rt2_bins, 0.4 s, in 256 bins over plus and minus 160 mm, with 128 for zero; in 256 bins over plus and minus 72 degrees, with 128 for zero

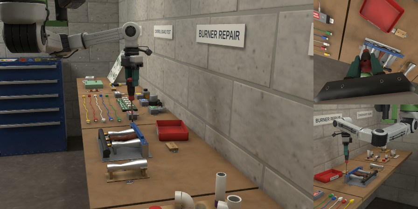R 722 243 243, 0 0 -100, 51 -86 0, 31. Base. Camera 476 -1125 481, 25 94 -23, 97 -25 1

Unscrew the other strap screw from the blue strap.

0 127 128 125 128 128 181 254 128 128 128
